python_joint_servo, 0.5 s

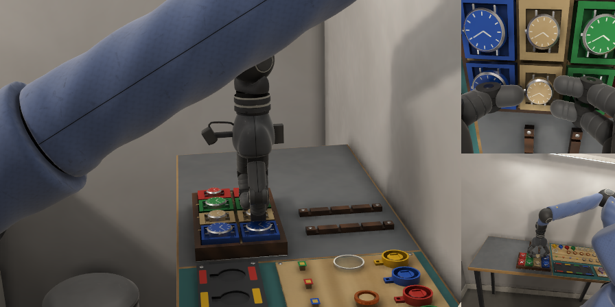R joints 127 34 -117 123 -72 24 122, 615 -144 40, -3 -3 -100, 59 81 -5, 30, tips 0 -27 158, 15 26 159, -15 25 160. Torso joints 414. Base. Camera -157 -1076 550, 58 75 -32, 78 -62 -5
arm.servo_j([2.213, 0.587, -2.035, 2.155, -1.253, 0.418, 2.131])
arm.gripper.move(0.030)
arm.move_thumb(0.000, -0.027, 0.158)
arm.move_index(0.015, 0.026, 0.159)
arm.move_middle(-0.015, 0.025, 0.160)
torso.move(0.414)
base.move(0.000, 0.000, 0.000)

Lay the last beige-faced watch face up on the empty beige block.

arm.servo_j([2.285, 0.580, -2.010, 2.127, -1.287, 0.511, 2.109])
arm.gripper.move(0.057)
arm.move_thumb(0.000, -0.040, 0.168)
arm.move_index(0.015, 0.042, 0.172)
arm.move_middle(-0.015, 0.041, 0.171)
torso.move(0.413)
